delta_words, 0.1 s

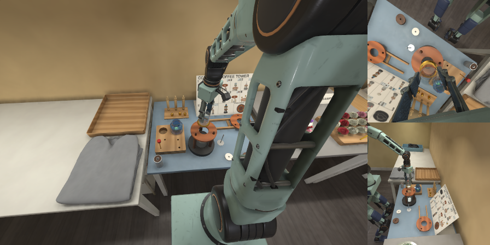R 106 475 451, -1 100 1, -62 0 -79, 53. Base. Camera 762, 0 76 65, 100 0 0

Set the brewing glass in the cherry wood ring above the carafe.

R right 8 down 21 near 2 tipaway 0 close 4 B500500500
